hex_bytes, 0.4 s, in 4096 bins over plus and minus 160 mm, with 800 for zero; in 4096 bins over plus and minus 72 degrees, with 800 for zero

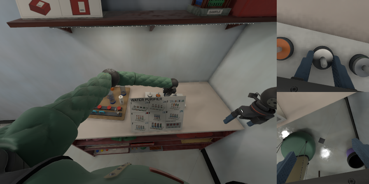R 533 502 235, 0 100 0, 99 0 -12, 110. L 284 750 650, 2 96 26, 100 0 -7, 36. Base. Head 7 47. Camera 818, 0 74 68, 100 1 0

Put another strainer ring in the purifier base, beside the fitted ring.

8008008008008008000007F57FE8218008008008E4800800800800800
